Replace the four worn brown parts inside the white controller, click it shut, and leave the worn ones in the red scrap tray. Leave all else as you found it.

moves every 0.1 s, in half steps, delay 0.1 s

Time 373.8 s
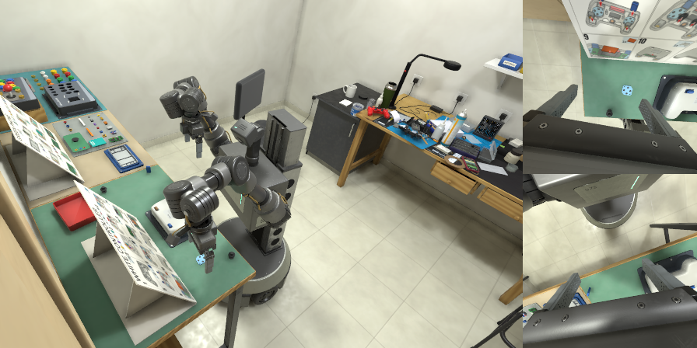C540 R455688506500600500553500415110e440652566 L480698386500600500447500585110e496662445

hold
R500498500 L500498500
R500494500e500494500 L500494500e500494500
R500486500e500486500 L500486500e500486500
R500478500e500476500 L500478500e500476500
R500470500e500470500 L500470500e500470500
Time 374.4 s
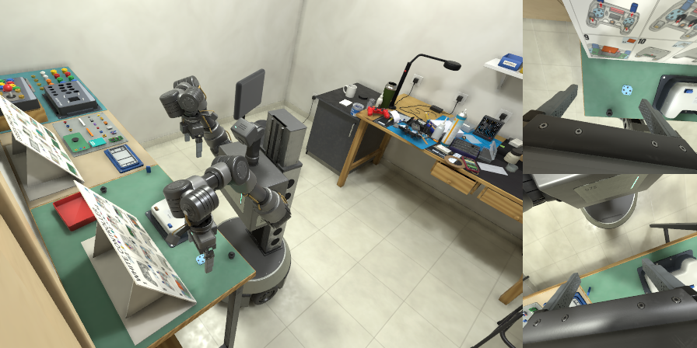C540 R455686506500600500553500415110e440650566 L480696386500600500447500585110e496660445

R500464500e500462500 L500464500e500464500
R500458500e500458500 L500458500e500458500
R502450502e500454502 L500450500e500454502
R502444502e500454504 L500444502e500452502
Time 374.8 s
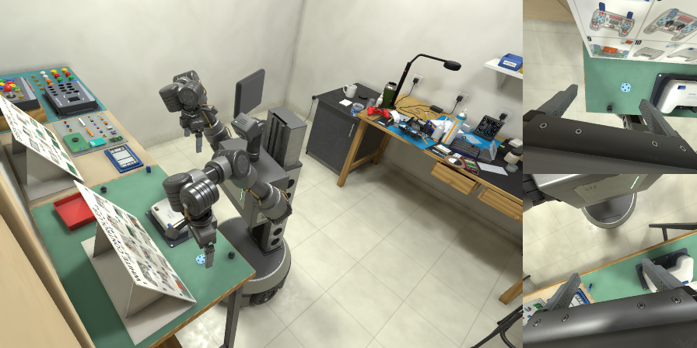C540 R455679506500600500553500415110e440642566 L480689386500600500447500585110e496652445

R500442500e500454504 L500442502e500452502
R500446500e500454502 L502446500e500452502
R500452500e500454500 L500452500e500454500
R500456500e500454500 L500456500e500454500
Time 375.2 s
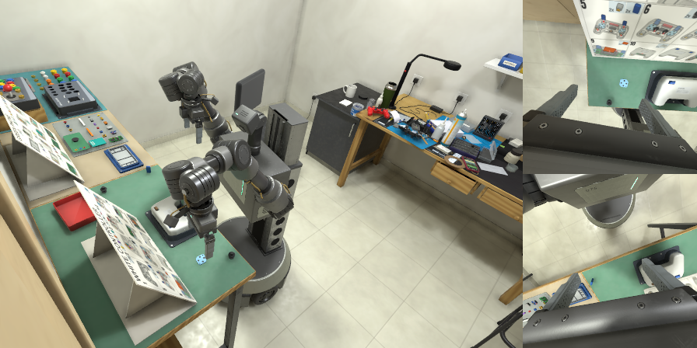C540 R455668506500600500553500415110e440634566 L480678386500600500447500585110e496643446

R500456500e500454500 L500456500e500454500
R500454500e500454500 L500454500e500454500
R500454500e500454500 L500456500e500454498
R500454500e500454500 L500454500e500454500
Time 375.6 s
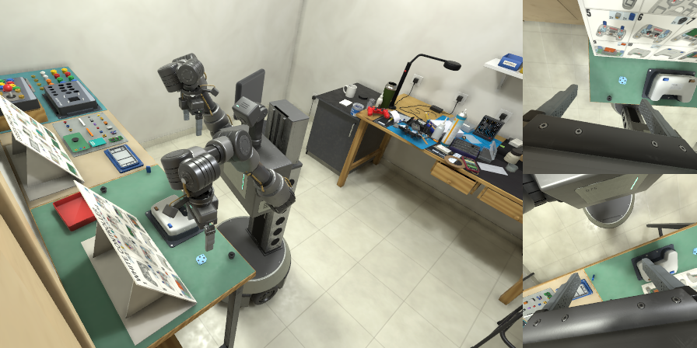C540 R455660506500600500553500415110e440625566 L480669386500600500447500585110e496635446

R500456500e500454500 L500454500e500454500
R500456500e500454500 L500454500e500454500
R500452500e500454500 L500452500e500454500
R500452500e500454500 L502454500e500454500
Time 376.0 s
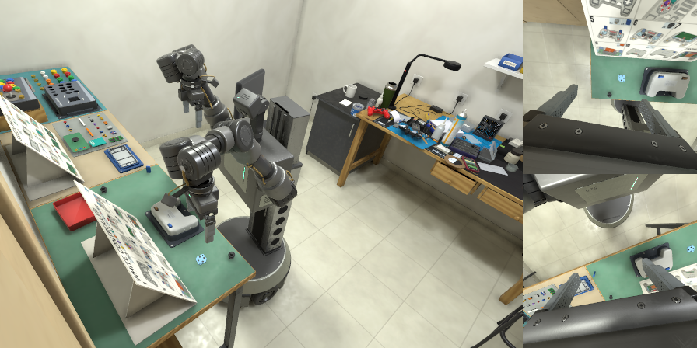C540 R455651506500600500553500415110e440616566 L480661386500600500447500585110e496626446

R500452500e500454500 L502454500e500454500
R500456502e500454500 L500456500e500454500
R500456502e500454500 L500454500e500454500
R500456500e500454500 L500454500e500454500
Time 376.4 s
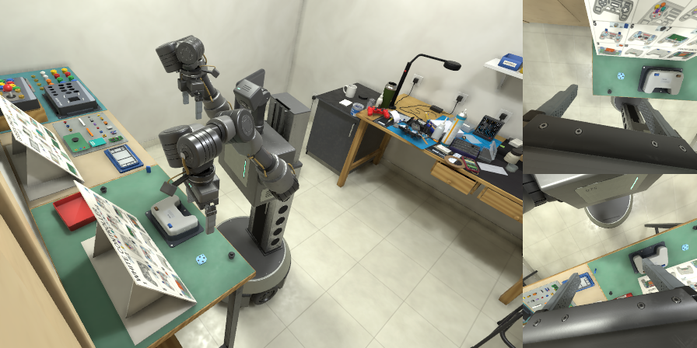C540 R455642506500600500553500415110e440607566 L480652386500600500447500585110e496617446

R500454500e500454500 L500454500e500454500
R502454500e500454500 L500456500e500454500
R502454500e500454500 L500456500e500454500
R500456500e500454500 L500456500e500454500
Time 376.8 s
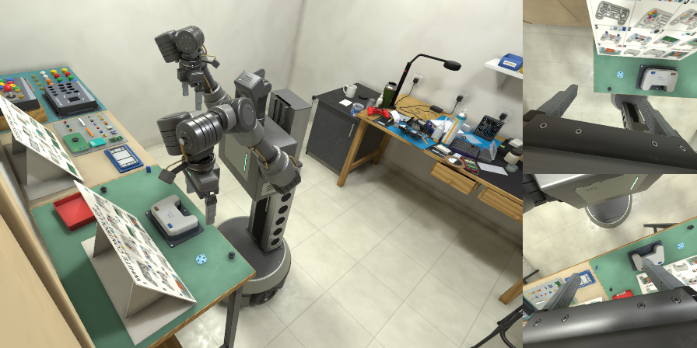C540 R455633506500600500553500415110e440598566 L480643386500600500447500585110e496608446

R500452500e500454500 L500452500e500454500
R500454500e500454500 L500452500e500454500
R500454500e500454500 L500452502e500454500
R500458500e500454500 L500456502e500454500
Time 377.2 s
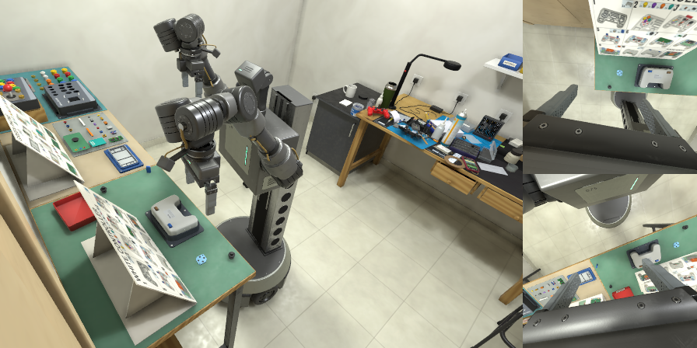C540 R455625506500600500553500415110e440590566 L480634386500600500447500585110e496599446

R500454500e500454500 L500454500e500454500
R500450500e500454500 L500452500e500454500
R500452500e500454500 L500454500e500454500
R500454502e500454500 L500454500e500454500
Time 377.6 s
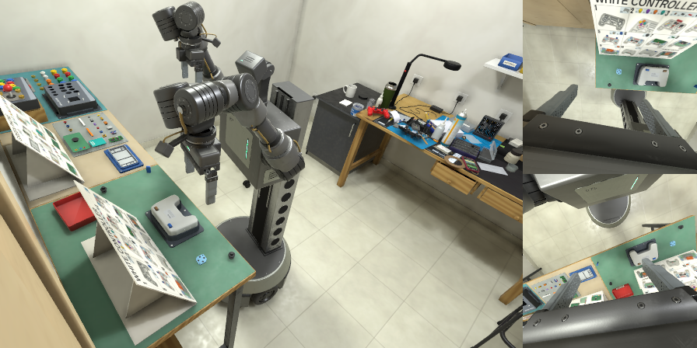C540 R455616506500600500553500415110e440581566 L480626386500600500447500585110e496591446

R500456502e500454500 L500456500e500454500
R500454500e500454500 L502452500e500454500
R500454500e500454500 L502454500e500454500
R502454500e500454500 L500454500e500454500
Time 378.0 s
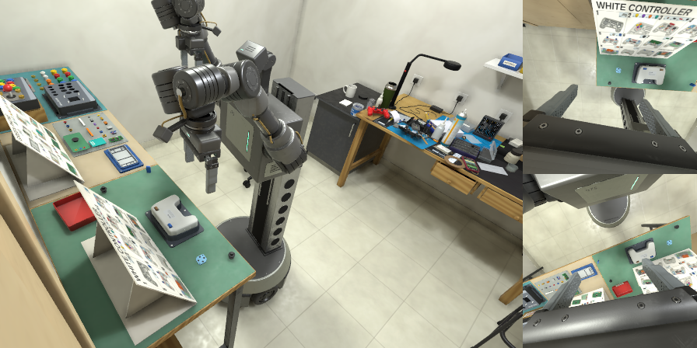C540 R455607506500600500553500415110e440572566 L480617386500600500447500585110e496582446

R502456500e500454500 L500456500e500454500
R500454500e500454500 L500454500e500454500
R500454500e500454500 L500454500e500454500
R500454500e500454500 L500454500e500454500
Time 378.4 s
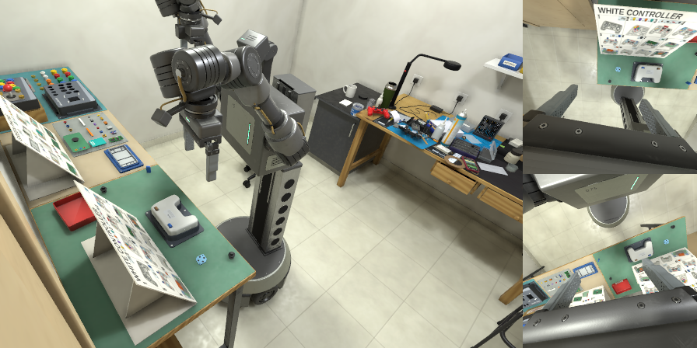C540 R455598506500600500553500415110e440563566 L480608386500600500447500585110e496573446

R500456500e500454500 L500456502e500454500
R500462500e500454498 L500462502e498454500
R500468500e500458496 L500470500e498458498
R500476500e500468498 L500476500e498470498
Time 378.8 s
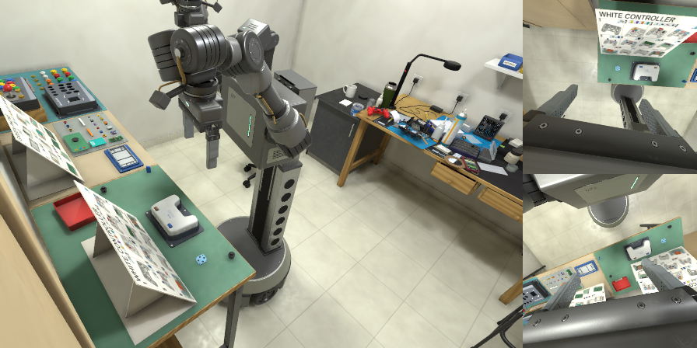C540 R455590506500600500553500415110e440555566 L480600386500600500448500585110e496564446

R500484500e500482500 L500484500e500482500
hold
L500496500
hold
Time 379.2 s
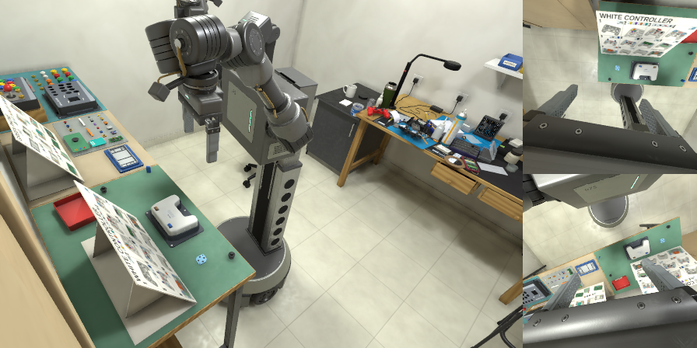C540 R455588506500600500553500415110e440552566 L480598386500600500447500585110e496562445

hold
hold
R500496500 L500496500
R500486500e500486500 L500486500e500486500
R500468502e500468500 L500468502e500468500
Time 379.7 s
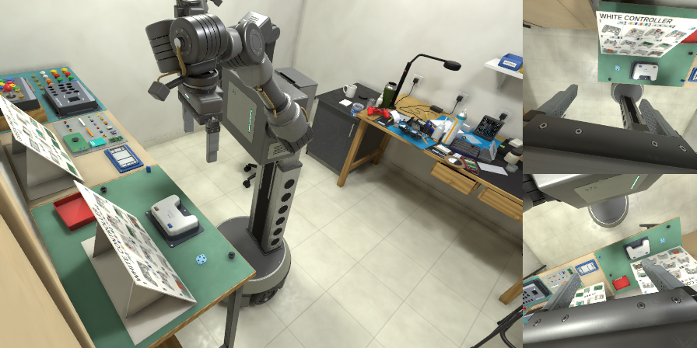C540 R455587506500600500552500415110e440552566 L480597385500600500447500585110e496562445

R500452502e500454502 L502450502e500454502
R502440502e500452504 L502440502e500450502
R502444500e500454502 L502444500e500452502
R500448500e500454500 L500448500e500452500
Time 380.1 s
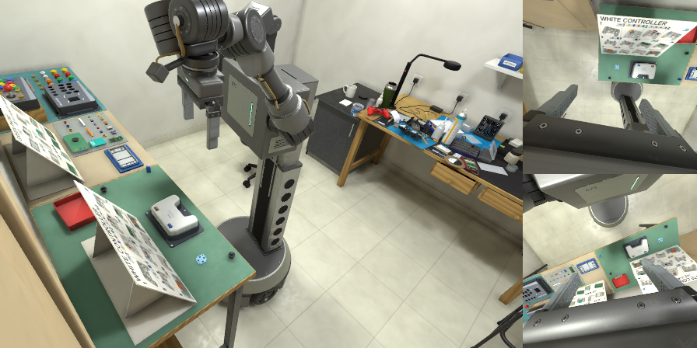C540 R455576506500600500553500415110e440543566 L480586386500600500447500585110e496553446

R500454500e500454500 L500454500e500454500
R498458500e500454498 L498458500e500454498
R500470500e500456496 L500470500e500458496
hold
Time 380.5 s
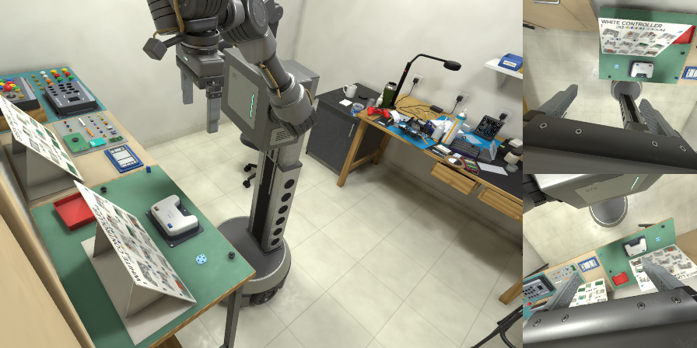C540 R455569506500600500553500415110e440534566 L480579386500600500448500585110e496544446

hold
hold
hold
hold
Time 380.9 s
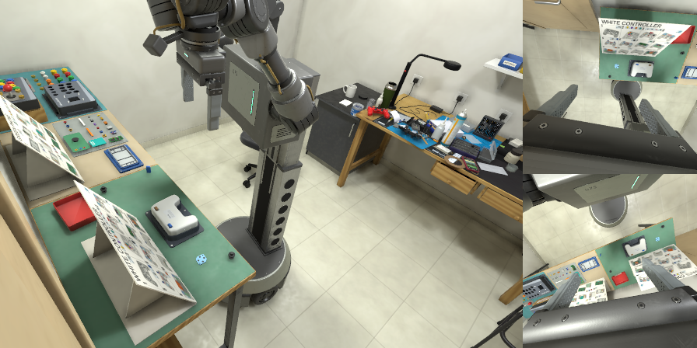C540 R455569506500600500553500415110e440533566 L480579385500600500447500585110e496543445

hold
B500500505
B499500516
B498500531
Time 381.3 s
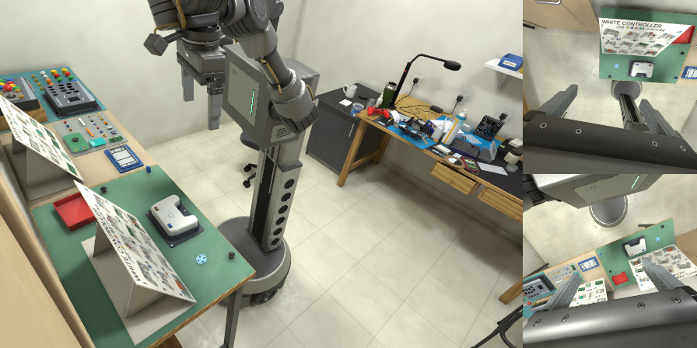C540 R455569505500600500554500416110e440533564 L482579385500600500446500584110e497543445

R502498496 L504500497 B497500544
R507498495 B497500556
L508500497 B497500565
B496500573
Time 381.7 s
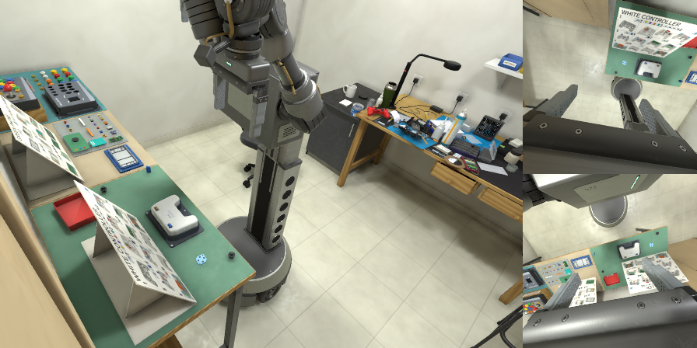C540 R462569495500600500566500425110e438533552 L506579381500600500434500575110e512543442

B496500578
B495500579
L502498502 B496500579
B496500576
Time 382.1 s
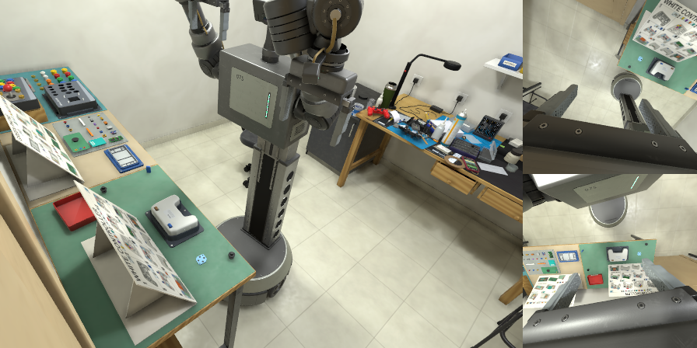C540 R474569482500600500581500441110e438533532 L543579381500600500419500559110e535543442

B496500572
B496500564
B497500553
L496498502 B498500542
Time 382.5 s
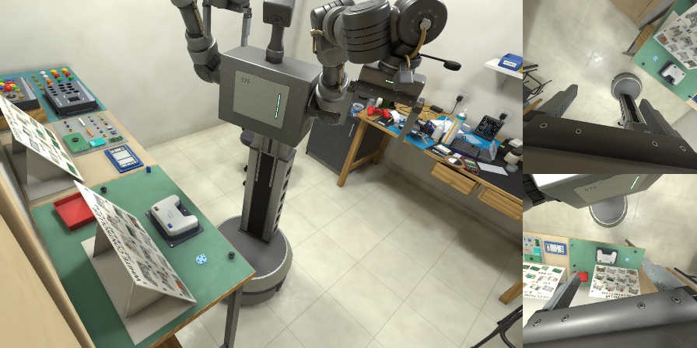C540 R487569474500600500590500457110e442533516 L574579387500600500410500543110e554543446

B498500528
L494500499 B499500514
R494500501 L492500499
hold
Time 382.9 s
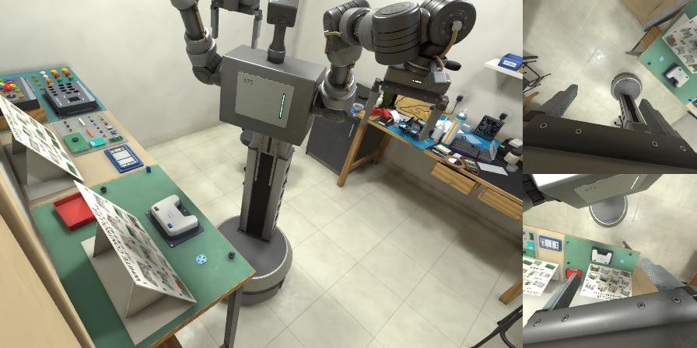C540 R491569472500600500593500462110e443533512 L582579390500600500407500538110e559543448

hold
hold
hold
hold
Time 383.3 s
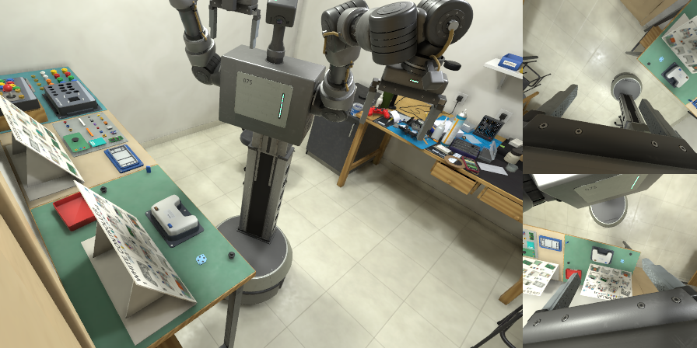C540 R490569472500600500593500462110e443533512 L581579390500600500407500538110e559543448

hold
R502504502506504497500
R505512505513508494500
R513520508522514489500e488510484
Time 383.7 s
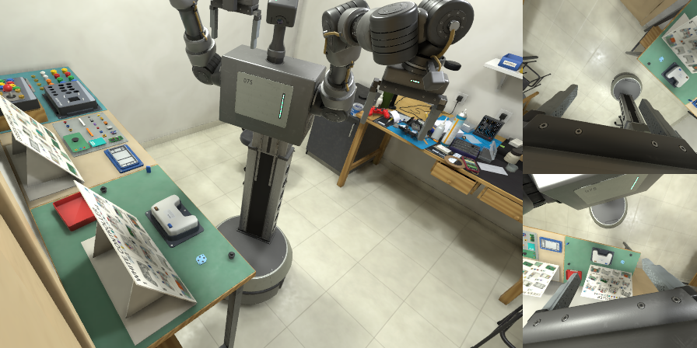C540 R491570473502600504592500460110e442534511 L581579390500600500407500538110e559543448

R521526507530520486500e484514480
R528528505539526481500e479518473
R536532500543534477500e474524467
R544534489548542474500e470530462
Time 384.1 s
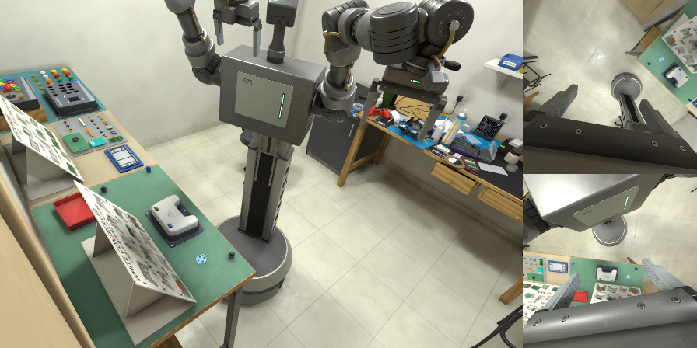C540 R497576474518594528582501443110e439537506 L581579390500600500407500538110e559543448

R549540476550550472500e469536458
R554544456550556470500e463540455
R554556436548564472500e463544455
R549572411546574473500e461550453
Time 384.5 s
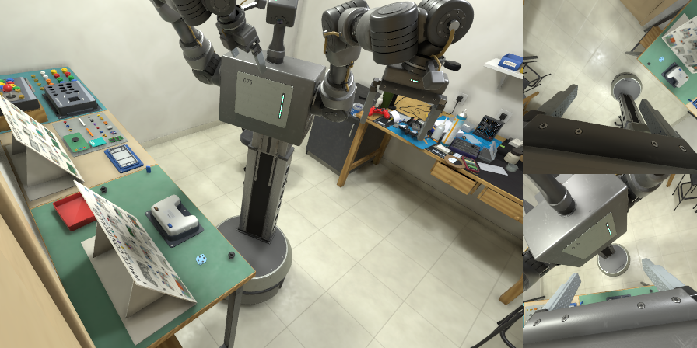C540 R506583467544578543561509421110e432545498 L581579390500600500407500538110e559543448

R537592392543580481500e459556455
R519616377538584488500e459560455
R495644373530584500500e459562459
R469674375525584509500e460564461
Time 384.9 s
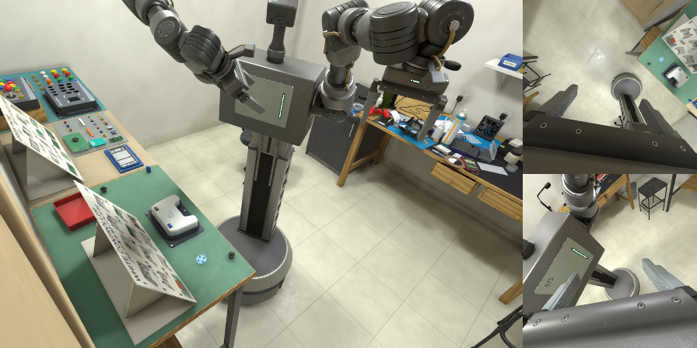C540 R510604445571563530514529405110e425556489 L581579390500600500407500538110e559543448

R443696390519580523500e462566463
R416714409516576532500e464568467
R393720437513568544500e465568472
R373718466510558550500e469566474
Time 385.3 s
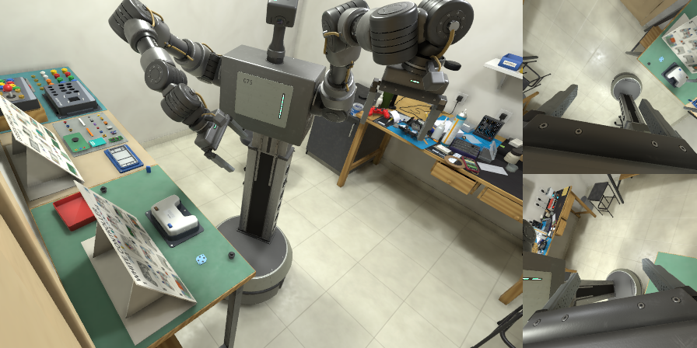C540 R496643427567574504463538415110e418570482 L581579390500600500407500538110e559543448

R362704495509546556500e473564477
R355686519509536558500e474562481
R359660535507526557500e480558483
R367632546507516555500e484550486
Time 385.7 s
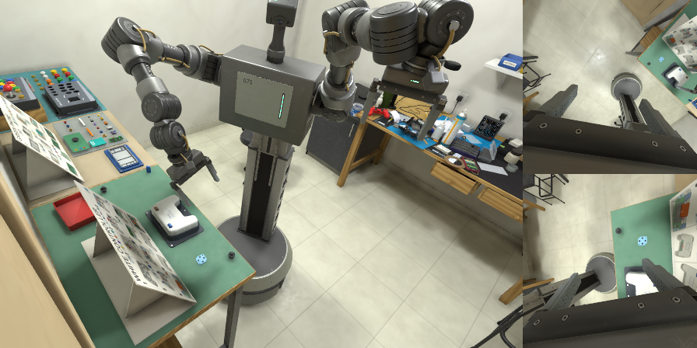C540 R470679429537593495432524431110e412582478 L581579390500600500407500538110e559543448

R379606550508510551500e487544488
R393582549507504545500e489538491
R414560544506502535500e493532493
R433540534505500527500e495524495
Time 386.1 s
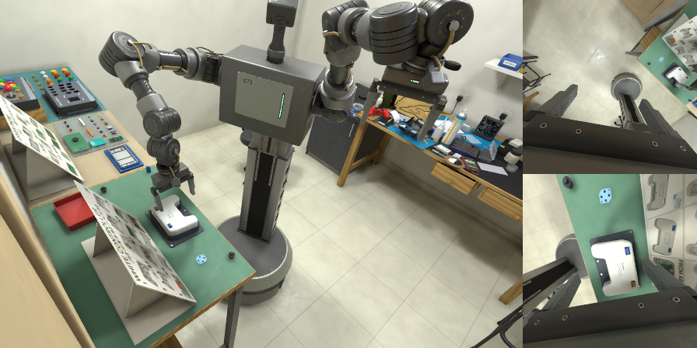C540 R449696438509600498425505435110e409590476 L581579390500600500407500538110e559543448

R457526523504500519500e498516496
R478512511
hold
R500500500500500502500
